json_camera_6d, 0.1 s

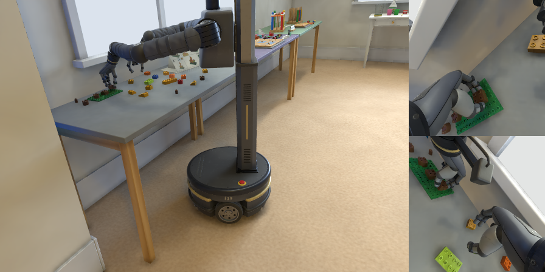R -424 -413 1850, 6 89 45, -100 2 10, 46, tips 15 16 124, 23 77 125, 6 77 125, -10 41 66, -21 40 59. L -544 -297 1734, 14 97 20, 86 -2 -51, 25, tips 15 -25 124, 25 -65 125, 7 -66 125, -10 -43 55, -22 -42 51. Base. Camera 1266, -6 -89 -44
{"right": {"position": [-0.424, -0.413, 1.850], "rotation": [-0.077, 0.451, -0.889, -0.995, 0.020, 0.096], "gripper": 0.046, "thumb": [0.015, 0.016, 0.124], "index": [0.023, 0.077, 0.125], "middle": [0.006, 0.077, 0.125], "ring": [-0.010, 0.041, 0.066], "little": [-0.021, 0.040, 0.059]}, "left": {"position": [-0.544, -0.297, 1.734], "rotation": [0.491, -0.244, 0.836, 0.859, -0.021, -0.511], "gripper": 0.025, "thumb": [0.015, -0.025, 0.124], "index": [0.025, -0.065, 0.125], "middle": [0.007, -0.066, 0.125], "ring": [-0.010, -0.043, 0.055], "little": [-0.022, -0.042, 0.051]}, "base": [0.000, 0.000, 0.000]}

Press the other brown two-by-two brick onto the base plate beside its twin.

{"right": {"position": [-0.424, -0.413, 1.851], "rotation": [-0.077, 0.451, -0.889, -0.995, 0.020, 0.096], "gripper": 0.046, "thumb": [0.015, 0.016, 0.124], "index": [0.023, 0.077, 0.125], "middle": [0.006, 0.077, 0.125], "ring": [-0.010, 0.041, 0.066], "little": [-0.021, 0.039, 0.058]}, "left": {"position": [-0.544, -0.296, 1.735], "rotation": [0.489, -0.226, 0.842, 0.862, -0.017, -0.506], "gripper": 0.011, "thumb": [0.020, -0.057, 0.112], "index": [0.022, -0.048, 0.119], "middle": [0.006, -0.050, 0.118], "ring": [-0.010, -0.043, 0.056], "little": [-0.022, -0.042, 0.051]}, "base": [0.000, 0.000, 0.000]}
